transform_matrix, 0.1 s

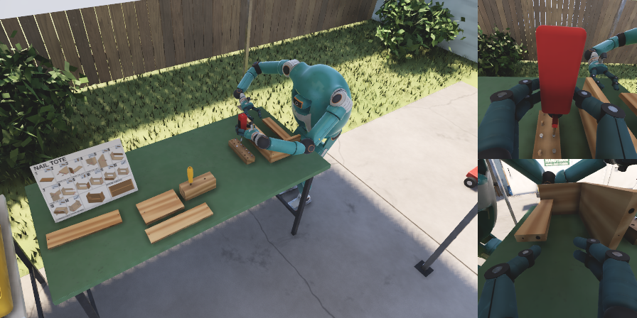R 368 -172 73, -2 96 -27, 100 3 0, 50, tips 0 -34 145, 12 32 146, -12 33 147. L 588 -9 185, -4 -98 -21, -100 4 1, 35, tips 0 26 144, 12 -26 146, -12 -27 146. Base. Camera 1468 1262 1359, -41 -60 -68, -85 52 5
right matrix: -0.011 1.000 -0.023 0.368 0.272 0.025 0.962 -0.172 0.962 0.004 -0.273 0.073; gripper: 0.050; thumb: 0.000 -0.034 0.145; index: 0.012 0.032 0.146; middle: -0.012 0.033 0.147
left matrix: -0.004 -0.999 -0.044 0.588 -0.209 0.044 -0.977 -0.009 0.978 0.006 -0.209 0.185; gripper: 0.035; thumb: 0.000 0.026 0.144; index: 0.012 -0.026 0.146; middle: -0.012 -0.027 0.146
base: 0.000 0.000 0.000

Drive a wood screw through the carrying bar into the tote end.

right matrix: -0.010 1.000 -0.024 0.369 0.272 0.025 0.962 -0.172 0.962 0.003 -0.273 0.072; index: 0.012 0.033 0.146
left matrix: 0.000 -0.999 -0.044 0.588 -0.215 0.043 -0.976 -0.009 0.977 0.009 -0.214 0.181; gripper: 0.020; thumb: 0.000 -0.013 0.124; index: 0.012 0.006 0.133; middle: -0.012 0.006 0.132
